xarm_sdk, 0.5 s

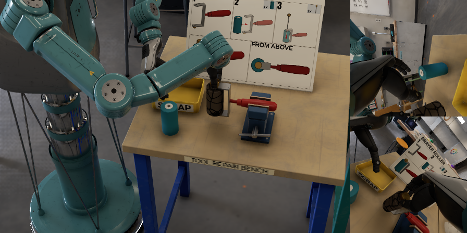R 510 -159 167, 1 0 -100, 13 99 0, 18, tips 15 31 123, 24 64 124, 6 63 124. L 378 -164 152, 63 -29 -72, 42 91 0, 66, tips 15 -7 125, 21 -87 126, 4 -88 125. Base. Camera 494 -1430 1245, -6 72 -69, 100 4 -5
right.set_servo_cartesian([510.0, -159.0, 167.5, -180.0, 0.5, 172.6])
right.set_gripper_position(159)
right.move_thumb(14.7, 30.8, 123.4)
right.move_index(24.1, 64.3, 124.4)
right.move_middle(6.4, 63.2, 124.5)
left.set_servo_cartesian([377.6, -163.8, 151.9, 179.9, 44.1, 154.9])
left.set_gripper_position(581)
left.move_thumb(15.2, -6.7, 124.8)
left.move_index(21.1, -87.0, 125.7)
left.move_middle(4.2, -87.8, 125.3)
base.move(0.0, 0.0, 0.0)

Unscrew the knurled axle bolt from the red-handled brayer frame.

right.set_servo_cartesian([510.8, -158.2, 167.4, -179.7, 0.5, 220.9])
right.set_gripper_position(39)
right.move_thumb(14.7, 32.5, 122.9)
right.move_index(24.3, 63.3, 123.9)
right.move_middle(6.6, 62.7, 124.0)
left.set_servo_cartesian([378.1, -163.5, 151.9, 180.0, 44.1, 154.9])
left.set_gripper_position(584)
left.move_thumb(15.4, -6.4, 124.8)
left.move_index(21.1, -87.2, 125.7)
left.move_middle(4.2, -88.5, 125.3)
base.move(0.0, -0.2, 0.0)
